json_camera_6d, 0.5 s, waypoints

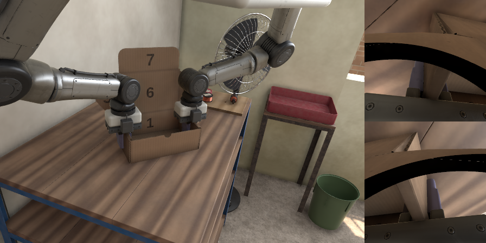R 21 31 916, -8 88 47, 90 -15 42, 9. L -177 61 825, -8 88 47, 90 -14 42, 9. Base. Camera 1329, 8 -88 -47
{"right": {"position": [0.021, 0.031, 0.916], "rotation": [-0.435, -0.456, 0.777, 0.898, -0.147, 0.416], "gripper": 0.009}, "left": {"position": [-0.177, 0.061, 0.825], "rotation": [-0.434, -0.457, 0.777, 0.897, -0.140, 0.419], "gripper": 0.009}, "base": [0.000, 0.000, 0.000]}

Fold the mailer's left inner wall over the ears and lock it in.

{"right": {"position": [0.021, 0.035, 0.916], "rotation": [-0.435, -0.452, 0.779, 0.896, -0.135, 0.422], "gripper": 0.016}, "left": {"position": [-0.175, 0.075, 0.832], "rotation": [-0.434, -0.454, 0.778, 0.897, -0.143, 0.417], "gripper": 0.024}, "base": [0.000, 0.000, 0.000]}
